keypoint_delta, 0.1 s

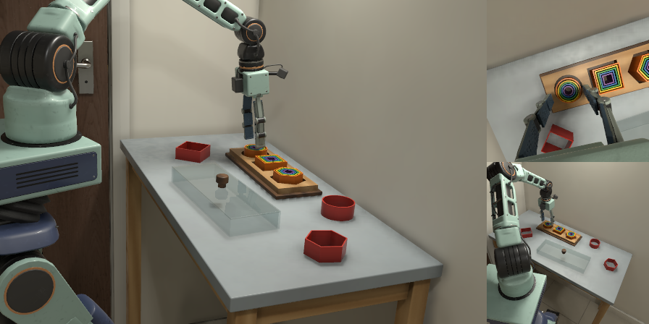R 55 447 1570, 10 99 5, 35 1 -94, 72. Base. Camera 522, 2 31 95, 100 -6 0

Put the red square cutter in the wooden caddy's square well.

R475487506506500499486500493 B500500500
